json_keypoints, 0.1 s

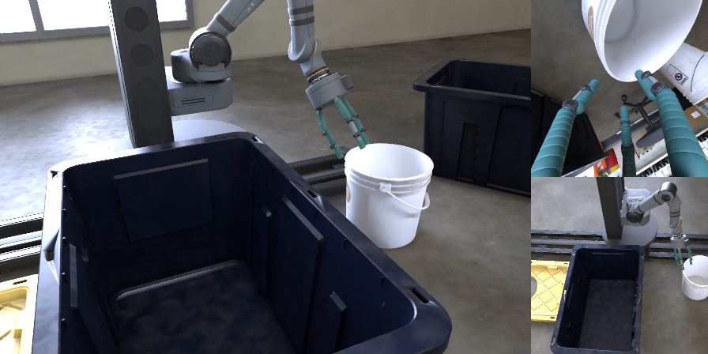R 397 -371 307, 26 -54 -80, 92 38 5, 80. Camera -221 -1277 774, 32 83 -46, 93 -38 -2
{"arm": {"points": [365.6, -306.4, 403.1, 350.9, -390.1, 304.6, 443.5, -351.6, 309.2]}}

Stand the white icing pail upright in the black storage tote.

{"arm": {"points": [366.4, -311.0, 387.2, 351.7, -394.6, 288.6, 444.2, -356.0, 293.2]}}
